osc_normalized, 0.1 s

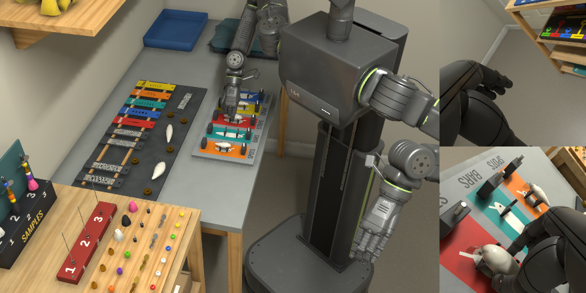R 102 -358 858, 1 -4 -100, 79 61 -2, 15, tips 13 19 104, 13 56 106, 6 38 53, -8 36 47, -18 35 43. L 380 389 1110, 0 0 -100, -99 -17 0, 81, tips 13 10 103, 18 -89 104, 3 -90 105, -11 -90 102, -24 -88 86. Base. Camera 1018 685 1963, -47 -58 -67, -76 65 -2

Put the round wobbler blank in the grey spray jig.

[0.000, 0.000, 0.000, 0.000, 0.000, 0.000, 0.41, 0.000, 0.000, 0.000, 0.000, 0.010, 0.000, 0.000, -0.006, 0.025, 0.000, 0.000, 0.000, 0.000, 0.006, 0.006, 0.000, 0.000, 0.000, 0.000, 0.000, 0.000, -1.00, 0.000, 0.000, 0.000, 0.000, 0.000, 0.000, 0.000, 0.000, 0.000, 0.000, 0.000, 0.000, 0.000, 0.000, 0.000, 0.000, 0.000, 0.000]
